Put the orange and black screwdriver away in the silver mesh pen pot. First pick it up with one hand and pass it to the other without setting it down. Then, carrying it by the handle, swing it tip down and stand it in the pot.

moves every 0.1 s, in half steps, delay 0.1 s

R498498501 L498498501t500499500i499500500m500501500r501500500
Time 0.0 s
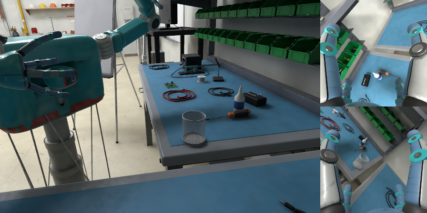C522 R439523377580507559559506420126t500427623i572500623m500572623r428500623e353575334 L506472471574529440443480420126t500573623i573500623m500427623r427500623e485500558

L512504499502500501500t500491500i491500500m500509500r509500500
L533514493505498505500t500488500i488500500m500512500r512500500
L555532490510496508500t500489500i489500500m500511500r511500500
L569550486515494511500t500492500i489500500m500511500r511500500
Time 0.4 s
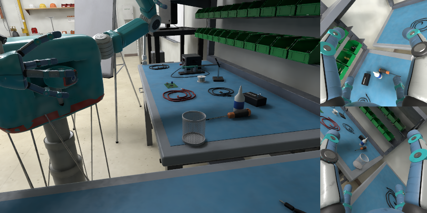C522 R438523377580507559559506420126t500427623i572500623m500572623r428500623e353576334 L513476470574534442444482419109t500561623i561500623m500439623r439500623e487501557

L573562485518494514500t500494500i489500500m500511500r511500500
L569568486520494513500t500495500i489500500m500511500r511500500
L565572487520494513500t500495500i489500500m500511500r511500500
L561576488521494515500t500494500i489500500m500511500r511500500
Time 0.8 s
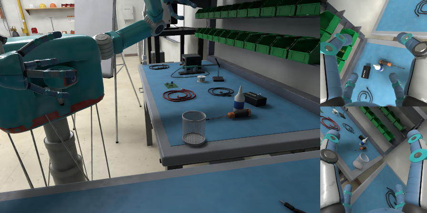C522 R438523377580507559559506420126t500427623i572500623m500572623r428500623e353575334 L528492467572550451450489414090t500554624i549500623m500451623r451500623e492506552

L557580489522492515500t500492500i489500500m500511500r511500500
L555582490522492515500t500491500i490500500m500510500r510500500
L553582488521494515500t500491500i495500500m500505500r505500500
L549584491521494515500t500492500i496500500m500504500r504500500
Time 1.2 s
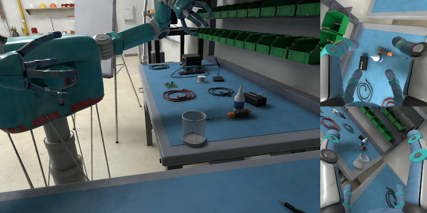C522 R438523377580507559559506420126t500427623i572500623m500572623r428500623e353575334 L541510465567565464455497411069t500544624i538500624m500462624r462500624e498512545

L547584492520494513500t500499499i497500499m500503499r503500499
L547584490520494513500t500490498i482500495m500518495r518500495
L545586490520492513500t500495500i499500500m500501500r501500500
L543588491520492513500t500489498i488500497m500512497r512500497
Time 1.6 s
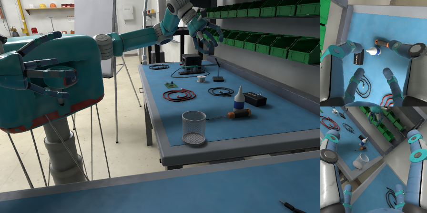C522 R439523377580507559559506420126t500427623i572500623m500572623r428500623e353575334 L551530463561577479460507409051t500536622i528500621m500472621r472500621e502518538

L539588492520494513500t500500501i508500502m500492502r492500502
L539588492520494513500i506500501m500494501r494500501
L537590492520494513500
L535590493518494514500
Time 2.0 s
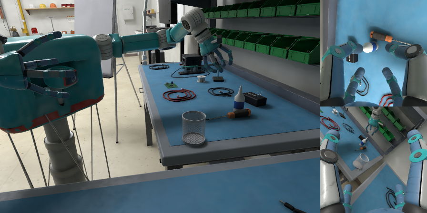C522 R439523377580507559559506420126t500427623i572500623m500572623r428500623e353575334 L560551461552585494463516409056t500535623i534500623m500466623r466500623e506525528

L533590493518494512500
L531590494517496510500
L527588493513496509500
L521580494508498506500
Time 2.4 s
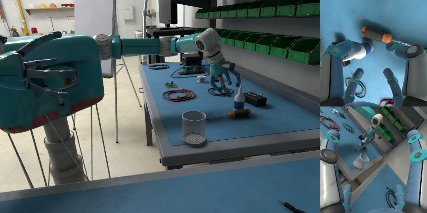C522 R439523377580507559559506420126t500427623i572500623m500572623r428500623e353575334 L567571459544589506464524410057t500536623i535500623m500465623r465500623e508532518

L514564498505498503500
L508544500
L502524499
L500506500
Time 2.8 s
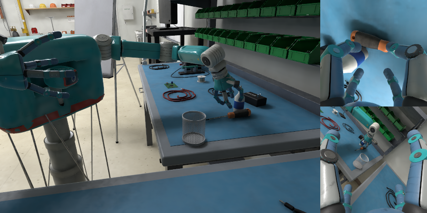C522 R439523377580507559559506420126t500427623i572500623m500572623r428500623e353575334 L570583459543590509465525410057t500536623i535500623m500465623r465500623e508537515

L498498501
hold
hold
hold
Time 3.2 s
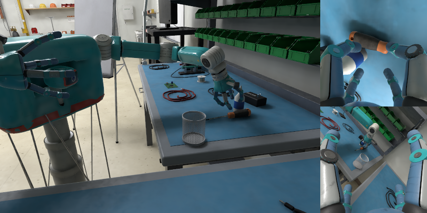C522 R439523377580507559559506420126t500427623i572500623m500572623r428500623e353575334 L570583459543590509465525410057t500536623i535500623m500465623r465500623e508537515

hold
L499492502
hold
hold
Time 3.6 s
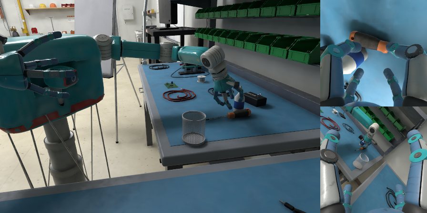C522 R439523377580507559559506420126t500427623i572500623m500572623r428500623e353575334 L570582459543590508465525410057t500536623i535500623m500465623r465500623e508537515

hold
L498498501
L502502499500502500500
L504506499
